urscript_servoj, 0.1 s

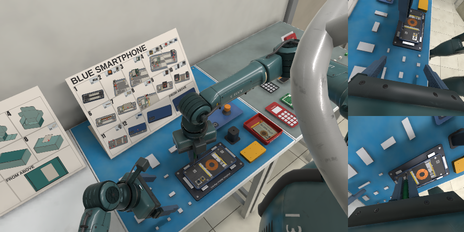R joints 70 40 -86 112 -108 87 -78, 397 -135 883, 0 0 -100, -51 -86 0, 12. L joints 46 31 -63 97 85 -69 -55, 403 9 867, -16 -62 -76, -97 26 0, 100. Torso joints 424. Base. Camera 151 191 1525, 46 -48 -75, -77 -64 -7
servoj([1.2166, 0.6988, -1.5092, 1.9522, -1.8874, 1.5155, -1.3566]) # right
rq_move(227) # right
servoj([0.7959, 0.5480, -1.0923, 1.6961, 1.4890, -1.2096, -0.9519]) # left
rq_move(23) # left
set_torso([0.424])
set_base([0.000, 0.000, 0.0000])

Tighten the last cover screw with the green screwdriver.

servoj([1.1653, 0.6975, -1.4605, 1.9527, -1.9171, 1.5441, -0.8308]) # right
rq_move(255) # right
servoj([0.7967, 0.5475, -1.0923, 1.6950, 1.4896, -1.2103, -0.9519]) # left
set_base([0.000, 0.000, 0.0001])
